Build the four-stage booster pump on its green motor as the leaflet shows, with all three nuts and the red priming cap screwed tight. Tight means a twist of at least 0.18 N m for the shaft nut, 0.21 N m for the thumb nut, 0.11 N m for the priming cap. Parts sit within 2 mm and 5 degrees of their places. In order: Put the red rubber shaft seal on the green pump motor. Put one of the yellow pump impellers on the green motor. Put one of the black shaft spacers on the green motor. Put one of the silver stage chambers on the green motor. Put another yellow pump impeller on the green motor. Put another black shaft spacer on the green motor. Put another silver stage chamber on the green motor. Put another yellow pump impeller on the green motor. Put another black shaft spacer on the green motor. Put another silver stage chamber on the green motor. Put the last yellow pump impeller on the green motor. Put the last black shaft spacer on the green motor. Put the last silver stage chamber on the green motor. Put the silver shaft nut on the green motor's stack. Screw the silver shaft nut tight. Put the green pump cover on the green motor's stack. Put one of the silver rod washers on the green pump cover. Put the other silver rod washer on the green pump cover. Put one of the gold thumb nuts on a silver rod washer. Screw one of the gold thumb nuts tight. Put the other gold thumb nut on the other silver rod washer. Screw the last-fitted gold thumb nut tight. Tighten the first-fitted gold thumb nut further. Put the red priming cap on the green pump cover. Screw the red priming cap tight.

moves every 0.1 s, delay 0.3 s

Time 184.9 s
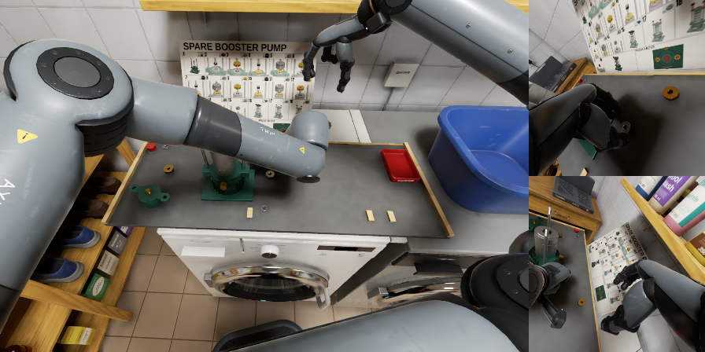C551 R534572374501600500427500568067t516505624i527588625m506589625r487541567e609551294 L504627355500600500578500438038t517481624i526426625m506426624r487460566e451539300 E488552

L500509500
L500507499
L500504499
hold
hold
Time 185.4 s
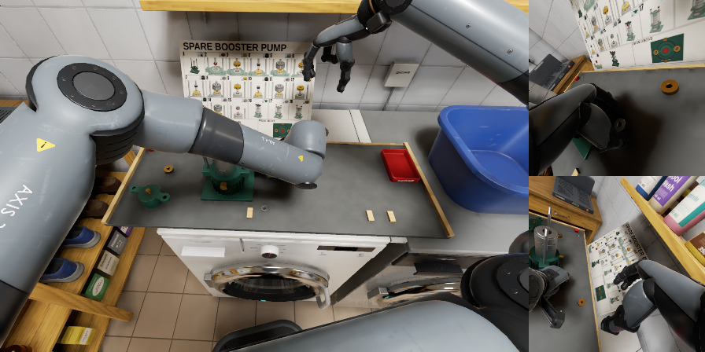C551 R534572374501600500427500568067t516505624i527588625m506589625r487541567e609551294 L503633356500600500579500438038t517481624i526426625m506426624r487460566e452543301 E488552

L500500500t500497500i500503500m500502500
L500499500t500495500i500505500m500504500
Lt500495500m500504500
Lt500495500i500505500m500504500
Lt500496500i500505500m500504500
Lt500496500i500505500m500504500
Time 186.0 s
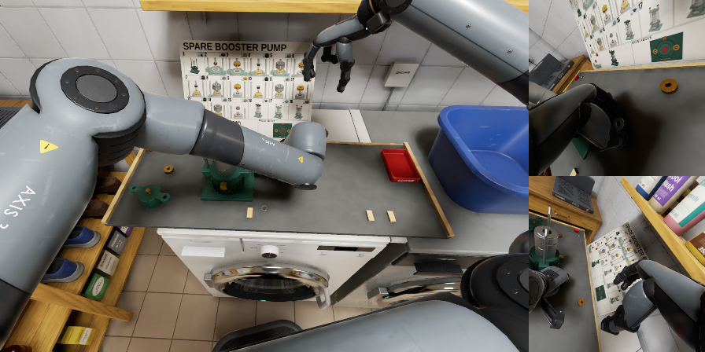C551 R534572374501600500427500568067t516505624i527588625m506589625r487541567e609551294 L503633356500600500579500438032t517477624i526429625m506429624r487460566e452543301 E488552

Lt500496500i499505500m500504500
Lt500496500i500505500m500504500
Lt500501500i500501500m500504500
Lm500504500
L499499499m500502500
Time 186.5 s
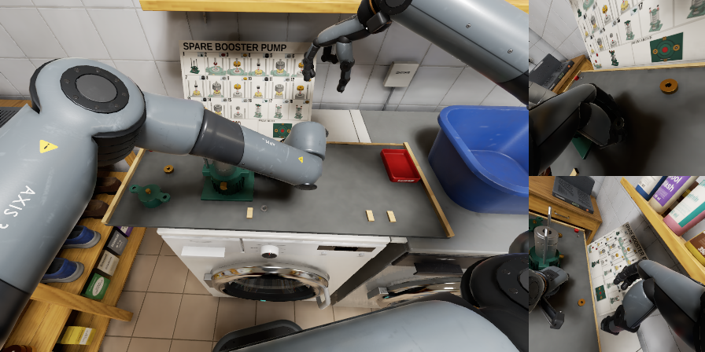C551 R534572374500600500427500568067t516505624i527588625m506589625r487541567e609551294 L503633356500600500579500438021t517472624i525435625m506435624r487460566e452543301 E488552

L500497499t501491498i500505499m500501499
L500489500500501500500t501485496i499507498m500502498r500500497
L500480500500502500500t501490498i500505499m500501499e495484498
L499471500500504500500t501490498i499507498m500503499r500500497e492478497
L499465500500506500500t501490498m500504499r500500497e488476496
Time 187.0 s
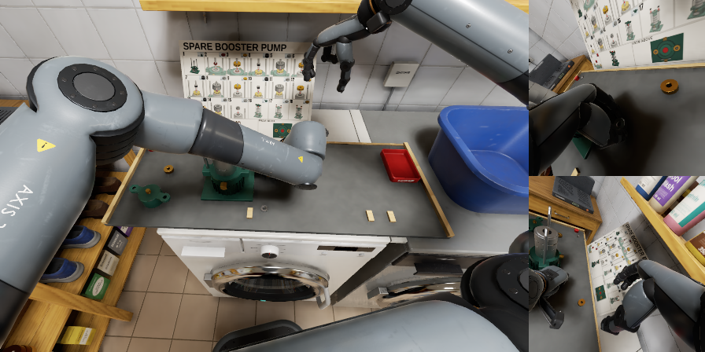C551 R534572374500600500427500568067t516505624i527588625m506589625r487541567e609551294 L503632355500600500579500438018t517472624i525436625m506437624r487460566e452543301 E488552

L497459499500507499500t501488497i499508497r500500497e484473495
L496454499500509499500i499508498r500500497
L494452498500510500500t502488497r500500497
L493452498500511501500t502486496i499509498m500505498
L491452497500512500500t503485496i499510497m500506498r500499498e477473487
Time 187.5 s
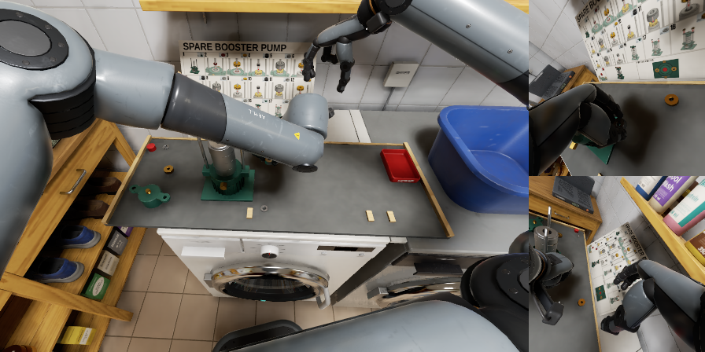C551 R534572374500600500427500568067t516505624i527588625m506589625r487541567e609551294 L503614355501600501572500430017t516471624i525436625m506437624r487460561e446532299 E488552

L488453496499512500500t503484496r500499498e475473484
L484454496499511500500
L481456495500511500500r500499499
L474460493500512500500
L469466491500511500500
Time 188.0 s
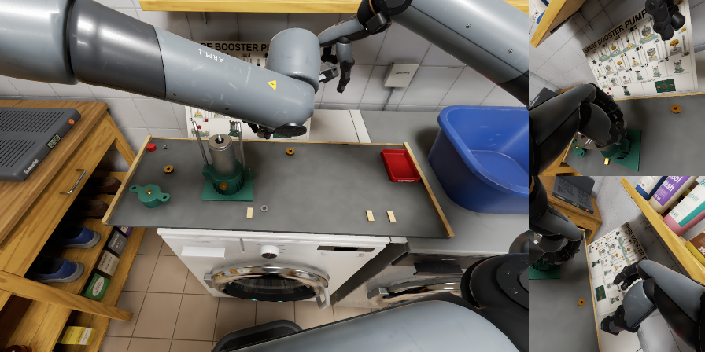C551 R534572374500600500427500568067t516505624i527588625m506589625r487541567e609551294 L497588354501600500555500417016t517470624i525436625m506438624r487459558e433517293 E488552

L463482490499510500500e460493475
L461498490499509501500
L469515492499508501500
L481525495500506500500
L491525498500503500500
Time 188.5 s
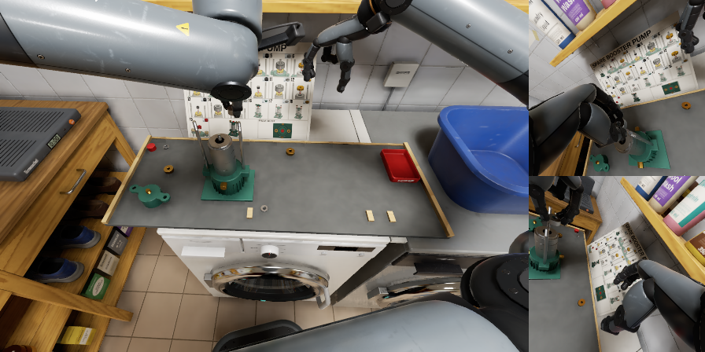C551 R534572374500600500427500568067t516505624i527588625m506589625r487541567e609551294 L481572349501600501537500407016t517470624i525436625m506438624r487458557e413509281 E488552

L498519499500502500500
L500510499
L500503500
L500500500
hold
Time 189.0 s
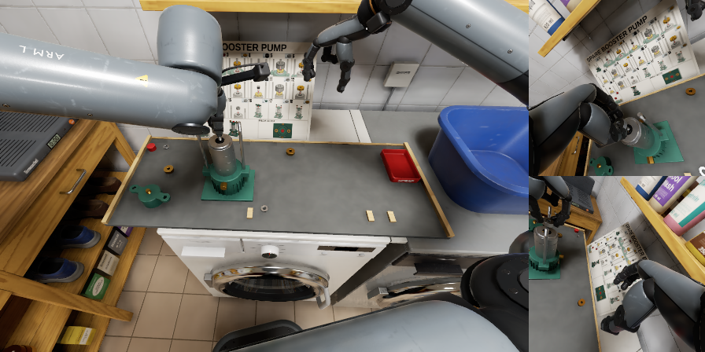C551 R534572374500600500427500568067t516505624i527588625m506589625r487541567e609551294 L474583347500600500529500404016t517470624i525436625m506438624r487458557e403514277 E488552

hold
L500502500
L500504500
L500506499
L500507499
L500507500e502500502
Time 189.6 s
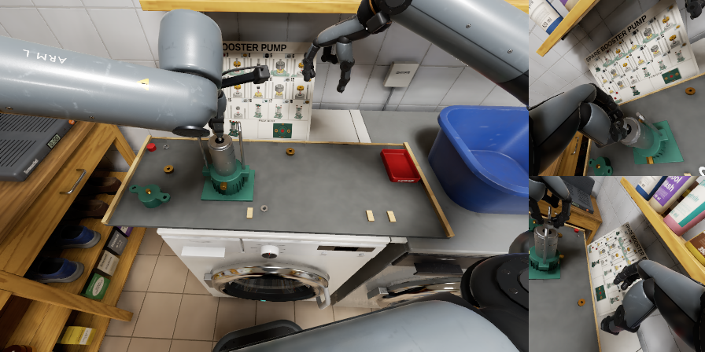C551 R534572374501600500427500568067t516505624i527588625m506589625r487541567e609551294 L474583347500600501529500404016t517470624i525436625m506438624r487458557e403515277 E488552

L500506500
L500504500
L500504500
hold
hold
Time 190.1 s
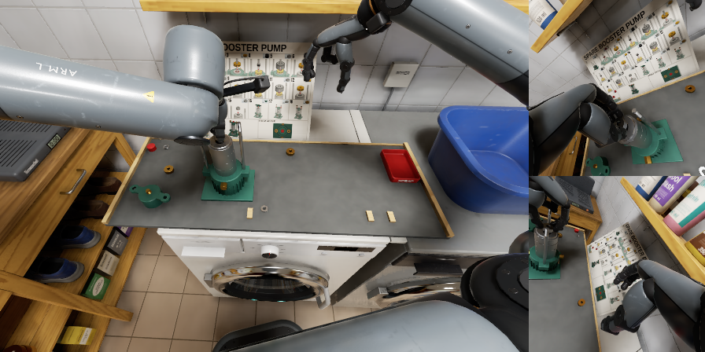C551 R534572374501600500427500568067t516505624i527588625m506589625r487541567e609551294 L474587347500600501529500404016t517470624i525436625m506438624r487458557e403516278 E488552

R500500500
hold
L500500500500503500500t502483495i499511497r500499499
L500500500499519500500t502482494m500506497
L500500499499536499500i499511496e476507482
L500501499500544499500
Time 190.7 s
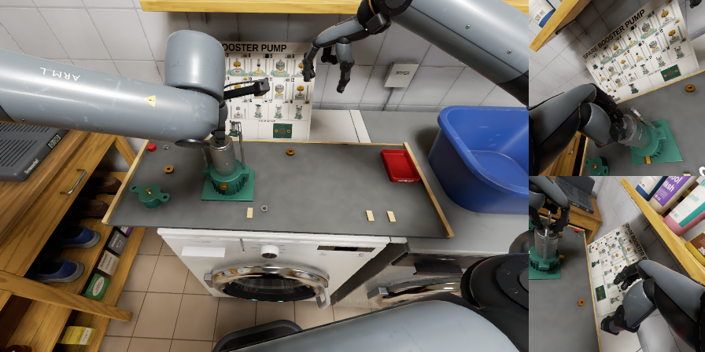C551 R534572374501600500427500568067t516505624i527588625m506589625r487541567e609551294 L474588348500600501528501404016t517471624i525437625m506438624r487458557e403516279 E488552

L500501499500544499500
L500500499500542499500
L500500500500540499500e493502493
L501500500500539500500e497507501
L501500500500538500500e494524508
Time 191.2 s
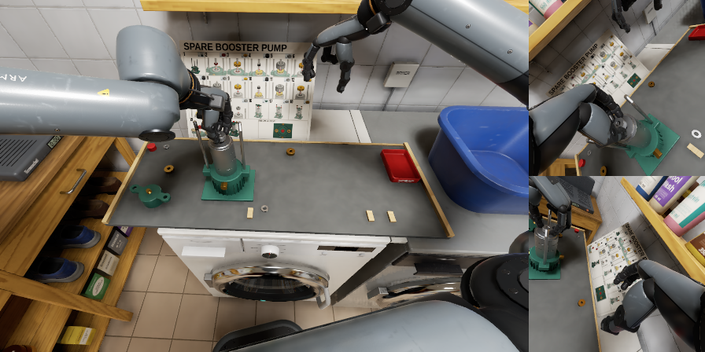C551 R534572374501600500427500568067t516505624i527588625m506589625r487541567e609551294 L474588347500600500461500408016t517470623i525437625m506438624r486457556e394520272 E488552

L501500500500532500500e494532511
L501500500500517500500
L501500499500505500500
L501500499
hold
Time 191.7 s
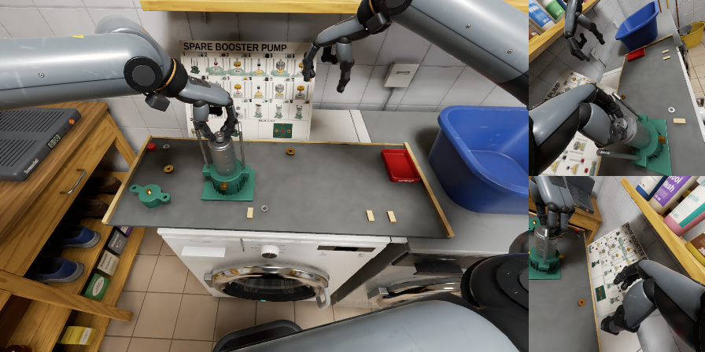C551 R534572374501600500427500568067t516505624i527588625m506589625r487541567e609551294 L474588347501600500414500450016t517471623i525437624m506438624r486457556e390528272 E488552

Lt501489497i499506498m500504499
Lt500498500i500501500m500501500
Lt500501500i500499500m500499500
Lt500501500i500498500m500498500
Lt500501500i500498500m500498500
Lt500502500i500497500m500497500
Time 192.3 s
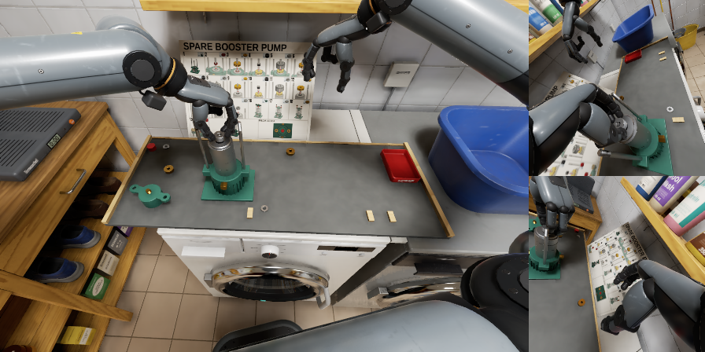C551 R534572374501600500427500568067t516505624i527588625m506589625r487541567e609551294 L474588347501600500413500451018t517472624i525436625m506438624r486457556e390530273 E488552

Lt501505500i500495500m500494500r500501503
Lm500494500r500501505
Lt500502499i500496500r500500506
Li500497500r500501505
L500500500500494500500r500501505
L500500500500478501500
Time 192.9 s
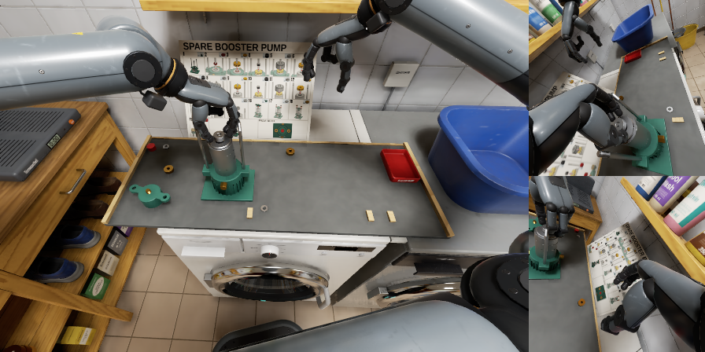C551 R534572374501600500427500568067t516505624i527588625m506589625r487541567e609551294 L474588347500600500413500451029t517477624i525431625m506431624r487458559e390530273 E488552

L500500500500465501500r500501503
L501500499500460500500i500501500
L501500499501459500500
L501501500501458500500t500500501
L500501501500456500500
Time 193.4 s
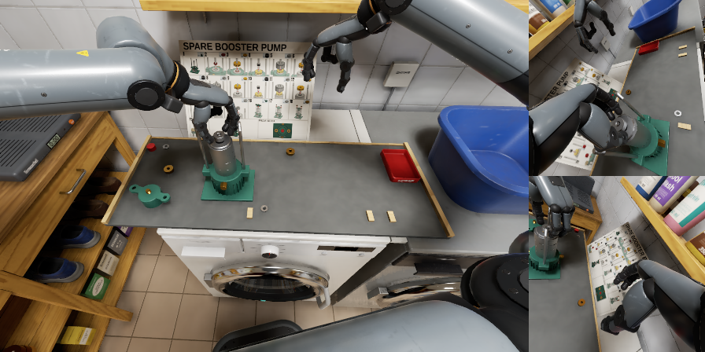C551 R534572374501600500427500568067t516505624i527588625m506589625r487541567e609551294 L473588347500600499431499428031t517477623i526429625m506429624r487459566e390526271 E488552

L500501501500455501500e522492520
L501500500501457501500
L501500500501472501500
L500500500500489501500
hold
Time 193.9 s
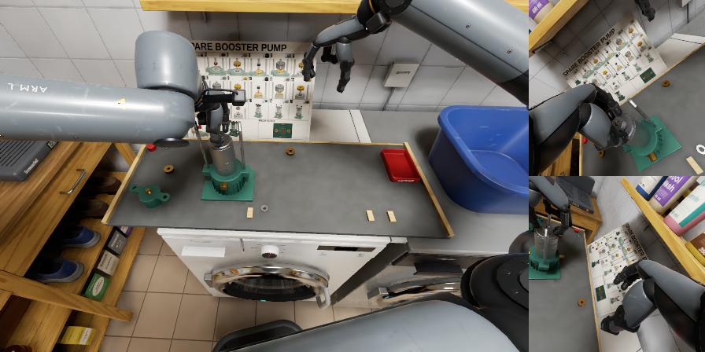C551 R534572374501600500427500568067t516505624i527588625m506589625r487541567e609551294 L474588347501600500504499400031t517477624i526430625m506429624r487460567e396523276 E488552

hold
hold
hold
Lt500494500i500504500m500504501
hold
